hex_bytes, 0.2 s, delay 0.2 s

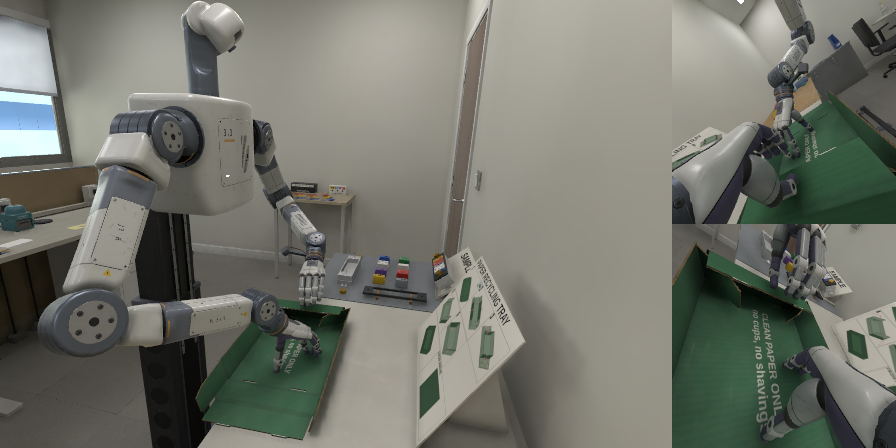R -95 572 773, 2 100 0, 71 -1 70, 92, tips 14 -5 125, 21 97 127, 3 107 125, -13 102 122, -28 102 104. L -77 501 940, -1 87 -49, 2 49 87, 41, tips 17 -28 122, 21 -84 125, 4 -84 125, -13 -84 122, -27 -87 109. Base. Camera 588, 1 26 97, 100 -3 0

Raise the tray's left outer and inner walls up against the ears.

80080080080080080031F8008008008008008008008008008008008008008008008008008008008008003A27F485F7EF800800800800800800800800800800800800800800800
